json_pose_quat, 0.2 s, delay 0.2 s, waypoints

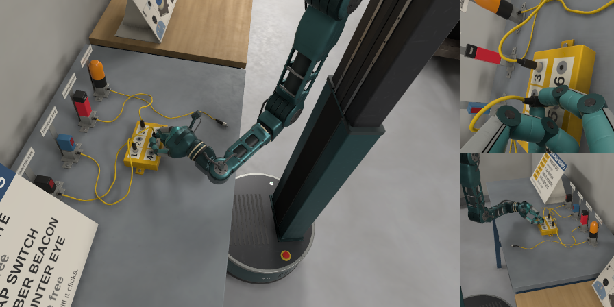R 476 20 63, 68 -58 -45, -31 33 -89, 19, tips 0 29 105, 9 5 150, -12 7 151. Base. Camera 409 663 856, -16 -58 -80, -99 10 12
{"arm": {"position": [0.476, 0.020, 0.063], "rotation": [0.231, -0.336, 0.783, -0.470], "gripper": 0.019, "thumb": [0.000, 0.029, 0.105], "index": [0.009, 0.005, 0.150], "middle": [-0.012, 0.007, 0.151]}, "base": [0.000, 0.000, 0.000]}

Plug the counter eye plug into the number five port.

{"arm": {"position": [0.476, 0.019, 0.057], "rotation": [0.230, -0.338, 0.781, -0.471], "gripper": 0.034, "thumb": [0.000, 0.030, 0.107], "index": [0.018, 0.010, 0.149], "middle": [-0.021, 0.012, 0.150]}}
